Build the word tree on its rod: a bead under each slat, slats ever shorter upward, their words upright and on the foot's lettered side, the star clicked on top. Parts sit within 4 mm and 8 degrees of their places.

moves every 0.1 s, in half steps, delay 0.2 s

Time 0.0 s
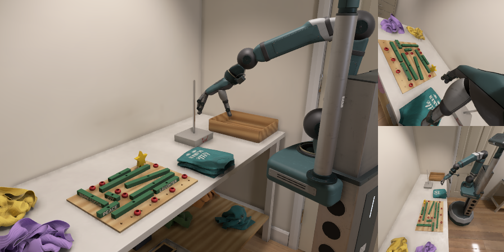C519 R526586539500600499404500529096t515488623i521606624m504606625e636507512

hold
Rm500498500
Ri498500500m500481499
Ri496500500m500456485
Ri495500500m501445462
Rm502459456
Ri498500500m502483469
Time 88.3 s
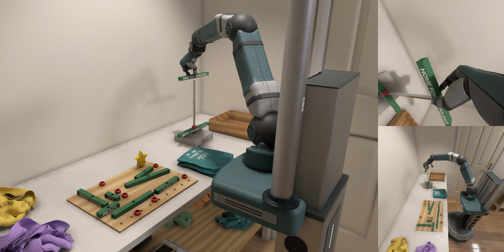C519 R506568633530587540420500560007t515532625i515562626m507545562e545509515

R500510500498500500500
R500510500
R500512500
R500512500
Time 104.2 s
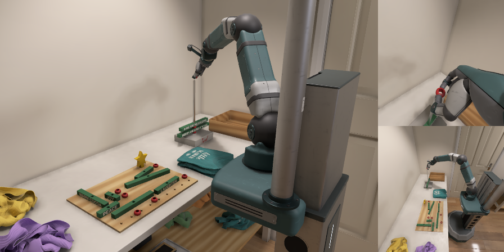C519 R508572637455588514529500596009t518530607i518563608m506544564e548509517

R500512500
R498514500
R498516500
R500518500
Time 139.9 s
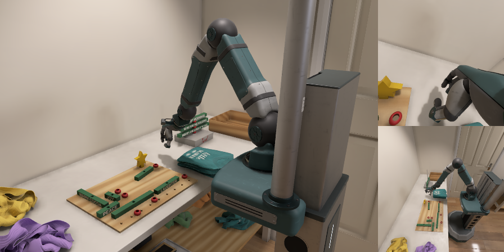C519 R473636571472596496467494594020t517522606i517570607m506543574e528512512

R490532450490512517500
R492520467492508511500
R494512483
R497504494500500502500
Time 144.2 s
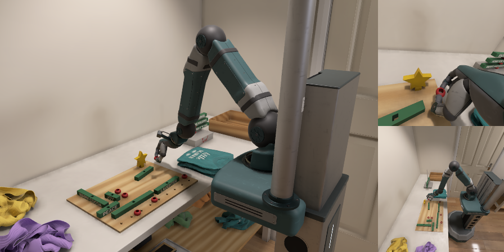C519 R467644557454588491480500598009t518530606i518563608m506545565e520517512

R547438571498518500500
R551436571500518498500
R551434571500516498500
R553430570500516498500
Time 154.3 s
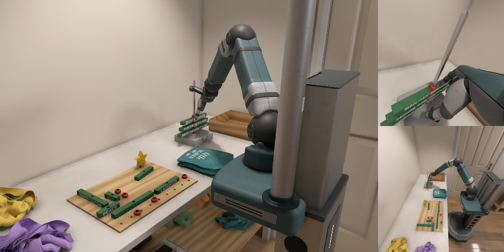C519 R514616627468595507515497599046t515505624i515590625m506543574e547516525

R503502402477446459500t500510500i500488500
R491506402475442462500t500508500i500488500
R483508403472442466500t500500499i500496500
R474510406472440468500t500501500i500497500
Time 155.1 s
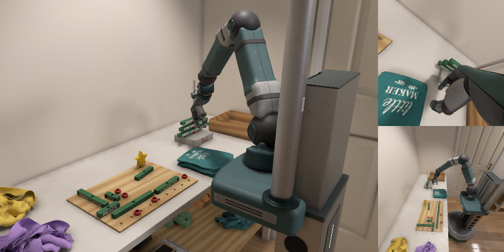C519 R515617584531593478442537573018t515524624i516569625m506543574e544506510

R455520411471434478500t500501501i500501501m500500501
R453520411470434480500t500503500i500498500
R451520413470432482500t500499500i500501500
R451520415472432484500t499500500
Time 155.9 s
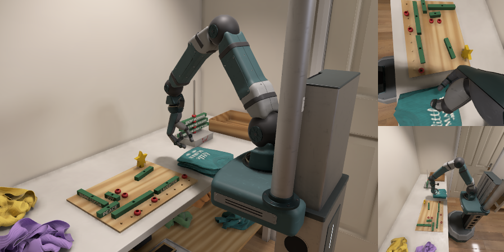C519 R499624550568573494427567487015t515526624i516567625m506543574e528510508

R456522422471432488500
R456520423471430488500
R456520423471432488500
R455520425471432490500
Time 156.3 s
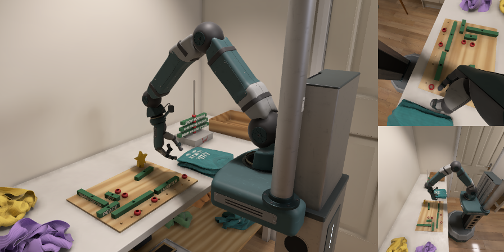C519 R489628534572567516452566442014t515526624i516567625m506543574e516516504

R455520425469432490500
R457520426469434490500
R455520425469436488500
R455520425467436488500
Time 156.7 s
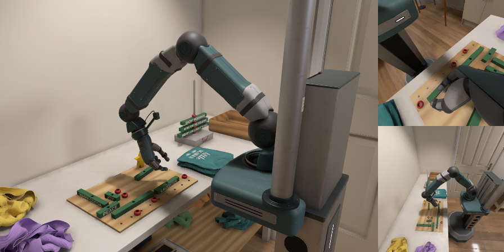C519 R478632518564568536493552415014t515526624i516567625m506543574e503523497

R456520423465436489500
R456520423465438489500
R455520425463440489500
R459520432465444489500
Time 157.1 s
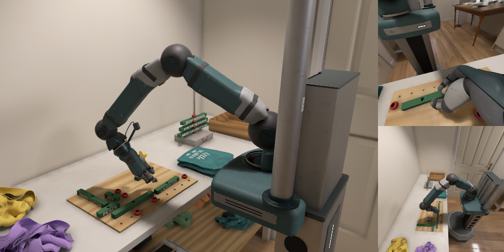C519 R467637499548574547544527414014t515527624i516567625m506543574e490534483

R464518439469452492500
R474512454476466495500
R484508472484478496500
R491504489490488499500
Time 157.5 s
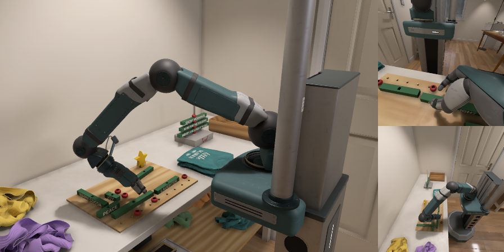C519 R458641485535582544574504433014t515527624i516567625m506543574e484542474

R498502498496496499500
hold
hold
hold
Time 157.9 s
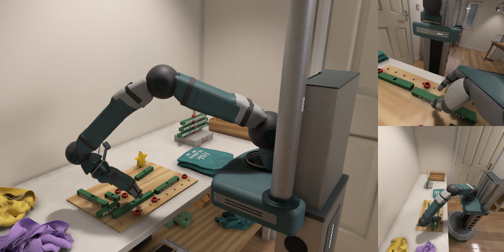C519 R456642482533584542579499439014t515527624i516567625m506543574e484543473

hold
R500500500
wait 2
R502508500
R502516498
R500520498
R500520500
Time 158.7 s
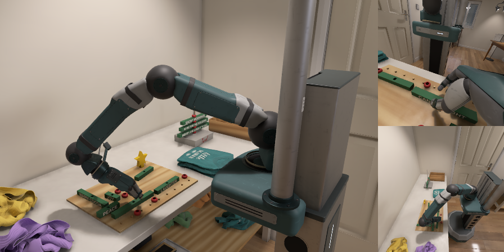C519 R457644483533584542579500439014t515527624i516567625m506543574e483544473

R500520500
R500518500
R500514500
R502510500
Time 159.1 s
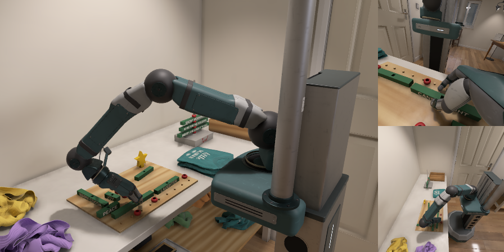C519 R456647482533584543579500439014t515527624i516567625m506543574e482546473

hold
R500500500
Rt500505500i500496500
hold
Ri500496500
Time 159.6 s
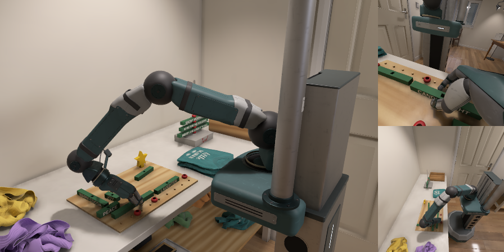C519 R457649482533584543579500439014t515527624i516567625m506543574e482548473

Rt500504500i500496500
Rt500499500i499500500
Rt500504499i500497499
Rt500508498i501493498m500500497
Rt501510497i502490497
Rm500500497
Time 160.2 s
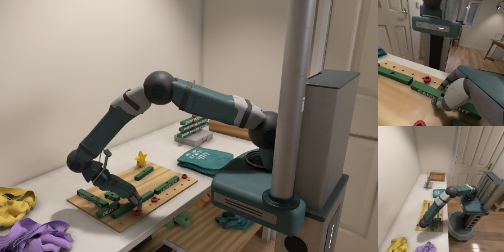C519 R456649482533584542579500439007t515531624i515563625m506543574e482548473

Rt501510497i501490497m500500497
Rm500500497
Rm500500497
Rm500500497
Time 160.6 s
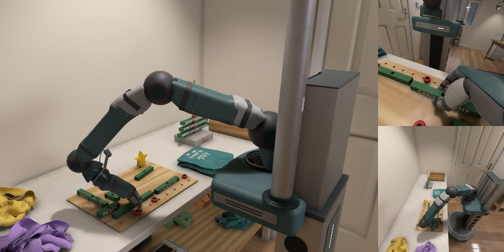C519 R456649482533584542579500439006t515532624i516562625m506544570e482548473

R500498500
R500486500m500500497
R500474502
R497466504504504503500
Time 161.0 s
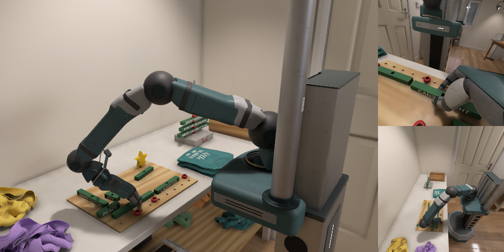C519 R456649482533584542579500439006t515532624i515562625m507544567e482548473

R494468511507510505500m500501498
R486472526517522510500
R476474541526536518500
R469472552533548523500
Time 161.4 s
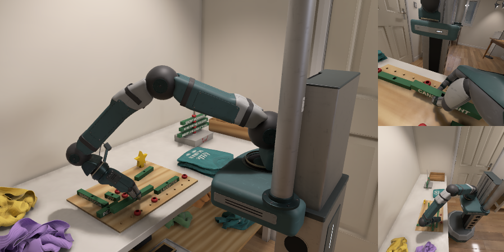C519 R456642484533583544576504435006t515532624i515562625m507544564e484542474

R464470560537556527500
R463472566537560527500
R463472568535564527500
R463472568533564525500
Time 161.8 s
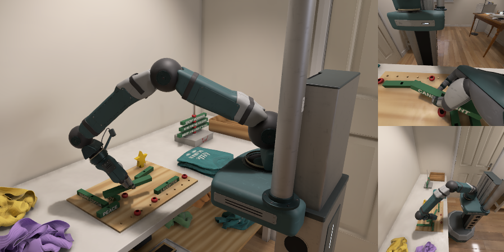C519 R450637494536578551551529419006t515532624i515562625m507545563e486539480

R465472568531566526500
R467476568529568526500
R470478571527568526500
R472478573525568525500
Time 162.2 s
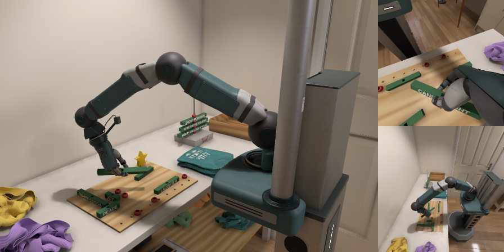C519 R443631509546573550504555417006t515532624i515562625m507545563e490535488

R474480573523568525500
R478484574521570527500
R482486574519570527500
R488488575516572528500
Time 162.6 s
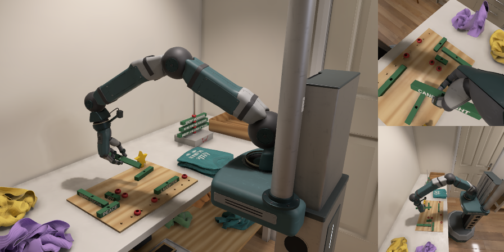C519 R437626525557574535450565443006t515532624i515562625m507545563e495532497

R494492574514572528500
R500494575512572530500
R506498575510570530500
R512502574508570531500
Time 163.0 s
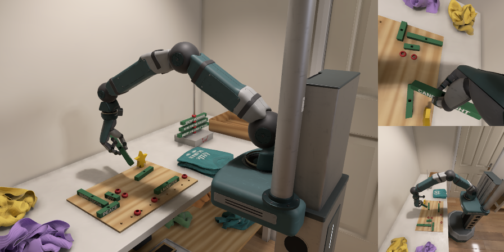C519 R434624540555583514419556486006t515532624i515562625m507545563e501528503

R519506573506570533500
R527512570505570535500
R533516569503570535500
R542520566501568536500
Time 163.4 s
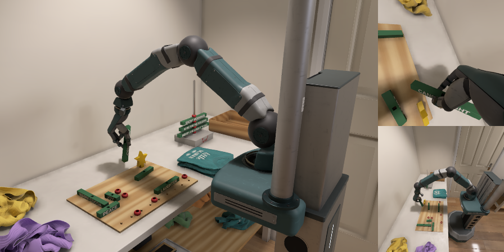C519 R436625555537593495413536533006t515532624i515562625m507545563e509523507

R548524565501568536500
R556528562501566538500
R563534559499566540500
R569538556498564542500
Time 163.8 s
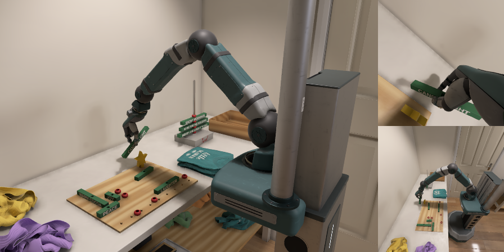C519 R444630568506599485433516573006t515532624i515562625m507545563e516520511

R574540552498562542500
R579542547498558542500
R579544541497554540500
R568540533498544534500
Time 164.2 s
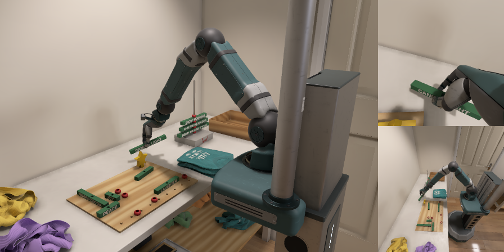C519 R456637579470595489471502596006t515532624i515562625m507545563e521520517

R555536524498534528500
R534534515500520516500
R515534506
R504532503
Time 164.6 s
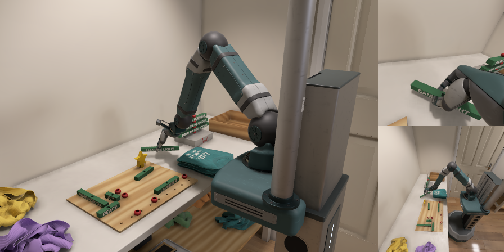C519 R467644585448586499498500600006t515532624i515562625m507545563e523524522

R500526500500498498500
R500514500501492490500t500509497
R498502502503484480500
R496496503501478474500
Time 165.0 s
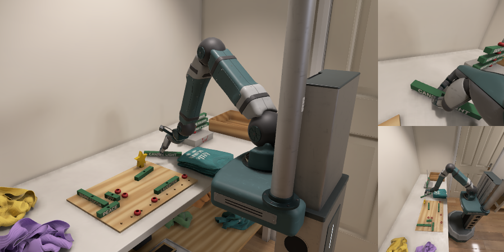C519 R468651586447585500500500600006t515532624i515562625m507545563e521528526

R496496501502474472500
R494496501504472472500
R496498501505472474500
R496498501507472477500
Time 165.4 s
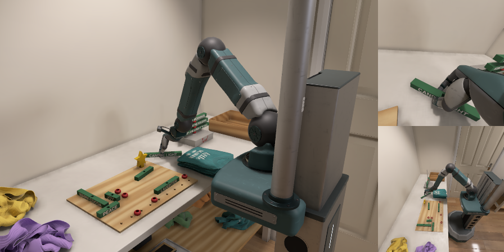C519 R468651586464593494483500599006t515532624i515562625m507545563e522527525

R496498499507470477500
R494498499509470477500
R494500499509470479500
R494500497511470479500
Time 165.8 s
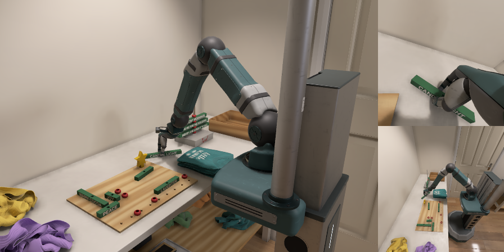C519 R468651586480598493466500594006t515532624i515562625m507545563e521527524

R496500497511470481500
R496498497513470481500
R496500497513468481500
R496500497514468484500
